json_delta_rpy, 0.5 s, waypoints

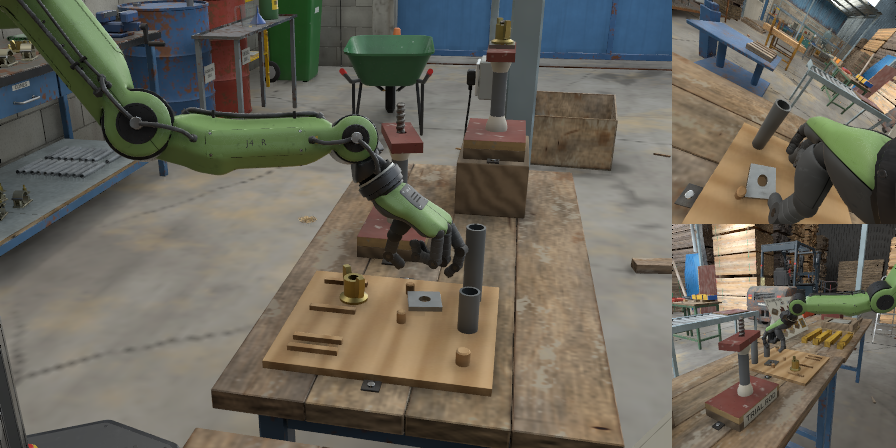R 608 -397 63, 4 5 -100, 75 -66 0, 40, tips 15 9 116, 15 84 116, 6 44 75, -10 41 65. Base. Camera 194 -1274 530, 28 88 -38, 95 -31 -1

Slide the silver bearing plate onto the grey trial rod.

{"arm": {"position": {"x": 5.7, "y": 9.4, "z": -55.5}, "rotation": {"roll": 0.0, "pitch": -0.2, "yaw": 4.5}, "thumb": {"thumb_x": 0.0, "thumb_y": -0.2, "thumb_z": 0.0}, "middle": {"middle_x": 0.0, "middle_y": 0.7, "middle_z": -0.5}, "ring": {"ring_x": 0.0, "ring_y": 0.2, "ring_z": -0.8}}, "base": {"forward": -0.1, "left": 0.0, "turn_left": 0.0}}
